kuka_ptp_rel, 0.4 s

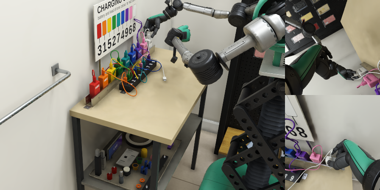R joints 49 27 -21 54 63 -54 10, 682 -246 111, 5 58 -82, 99 -11 -1, 13, tips 15 27 125, 15 67 125, 6 43 74, -10 40 66, -21 39 60. L joints 51 29 -67 92 -64 32 31, 493 -121 176, 67 -70 -26, 73 68 5, 11, tips 17 -29 106, 17 -65 108, 7 -44 74, -10 -40 66, -21 -39 59. Torso joints 309. Base. Camera 28 1398 744, 33 -80 -50, -92 -40 4

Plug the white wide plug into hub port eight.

R: PTP_REL {A1 0.54, A2 1.11, A3 0.82, A4 -0.41, A5 1.07, A6 -1.24, A7 -1.26}
R: GRIP(13.1)
L: GRIP(10.4)
